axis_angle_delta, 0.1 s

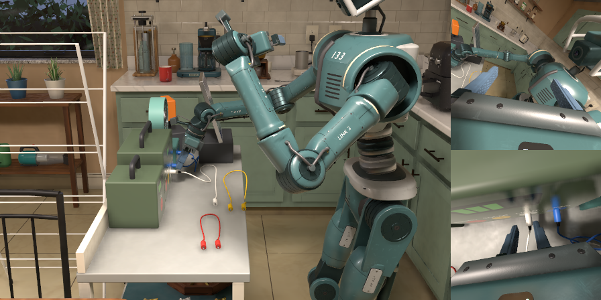R 582 -301 881, 45 1 -89, 6 -100 2, 31. L 334 120 1335, -37 -92 -13, -88 30 38, 110. Base. Camera 424 1393 1494, 0 -95 -31, -100 0 0

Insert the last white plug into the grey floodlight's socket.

right position: -2.4 2.6 1.7; rotation: -0.17 0.24 0.96 14.6; gripper: 3.6
left position: 0.0 0.0 0.0
base: 0.0 0.0 0.0
